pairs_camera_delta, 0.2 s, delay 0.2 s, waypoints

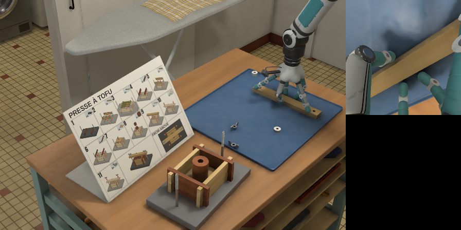R 427 -67 1894, 1 81 58, 68 -43 60, 55, tips 0 -35 146, 113 -37 129, 21 29 146, -21 29 146, -112 -36 130. Base. Camera 1086, -1 -81 -59

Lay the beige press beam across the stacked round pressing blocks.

position x=+0 y=+4 z=+2 rotation rx=+0.2 ry=-0.8 rz=-0.5 grip=-1 thumb thumb_x=+0 thumb_y=+0 thumb_z=+0 index index_x=+0 index_y=+0 index_z=+0 middle middle_x=+1 middle_y=+0 middle_z=+0 ring ring_x=+0 ring_y=+0 ring_z=+0 little little_x=-1 little_y=+0 little_z=-1 | base forward=+0 left=+0 turn_left=+0.0
